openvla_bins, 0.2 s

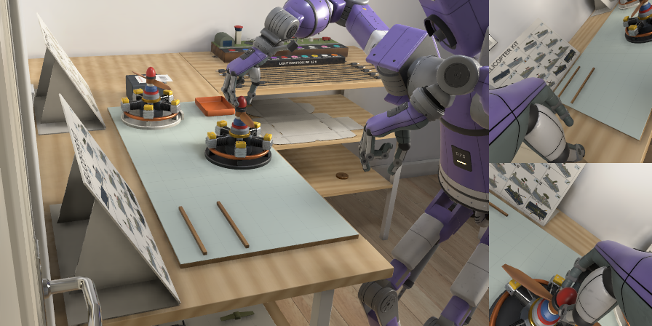R -8 -165 1534, -6 91 42, -93 10 -35, 21, tips 14 29 124, 24 64 125, 7 65 125, -10 43 56. L 257 6 1104, -6 90 43, 98 13 -15, 18, tips 15 -25 125, 15 -70 126, 6 -44 74, -10 -40 66. Base. Camera 675, 6 -90 -43

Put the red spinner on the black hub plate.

128 128 128 124 196 160 15 128 128 128 128 128 128 128 128 128 128 128 128 128 128 128 128 128 128 46 128 128 128 128 128 128 128 128 128 128 128 128 128 128 128
